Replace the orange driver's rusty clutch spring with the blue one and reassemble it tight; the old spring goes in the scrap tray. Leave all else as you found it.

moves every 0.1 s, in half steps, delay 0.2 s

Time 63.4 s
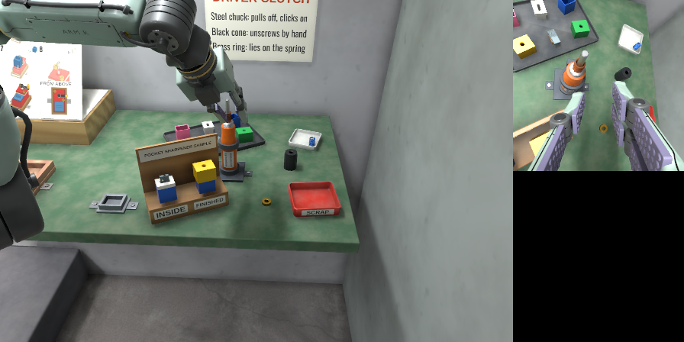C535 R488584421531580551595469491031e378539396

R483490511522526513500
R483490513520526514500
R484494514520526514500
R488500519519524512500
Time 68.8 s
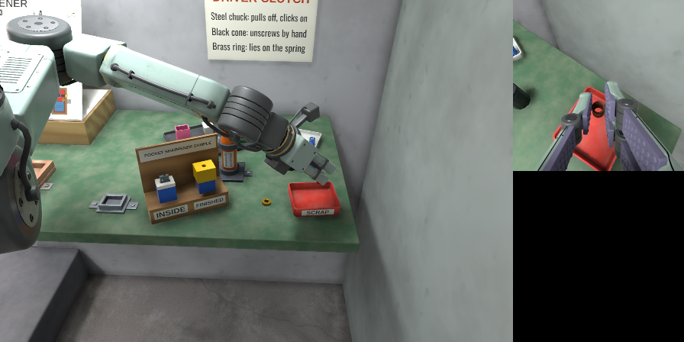C535 R532610410560569541557500418014e411553413

R500502500
R498510501
R497522499
R496536499
R496546499
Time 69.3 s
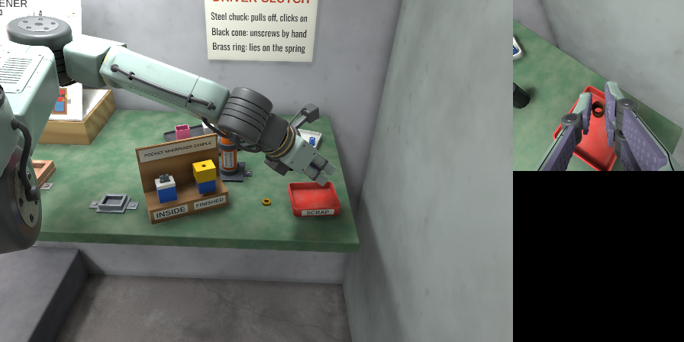C535 R532611410559569541557500418014e411554413

R498542501
R500534500
R500522500
R500512500
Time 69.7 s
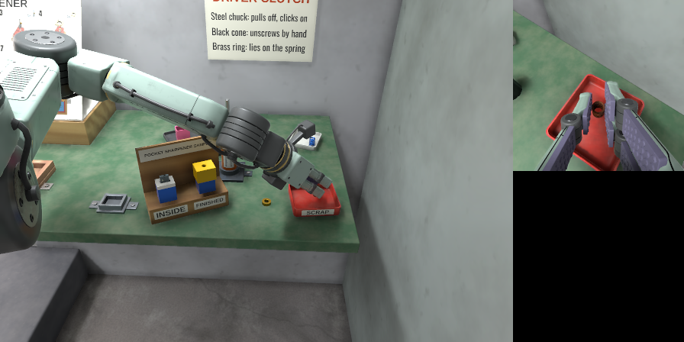C535 R531621410559569541557500418014e411561413

R499506498
hold
hold
hold
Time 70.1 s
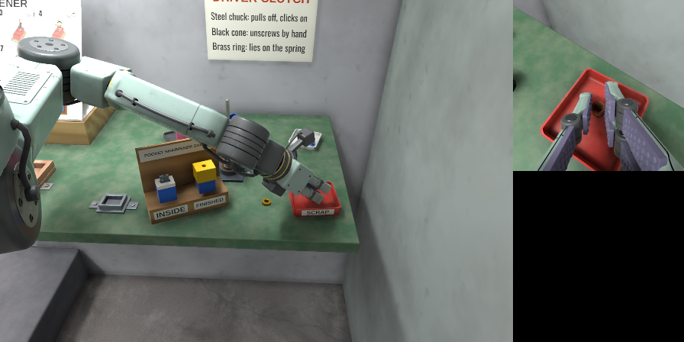C535 R532623410560569541557500418014e411562413

R500500500500500500500
hold
hold
hold
R500500500500500500513
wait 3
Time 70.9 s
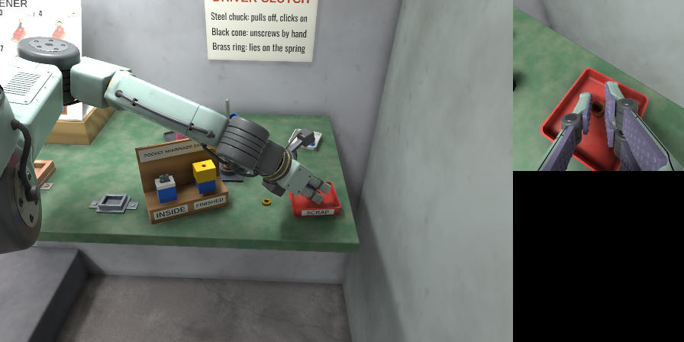C535 R531623410560569541557500418017e411562413

hold
hold
R500496500
R497484499499500503500
R495470498
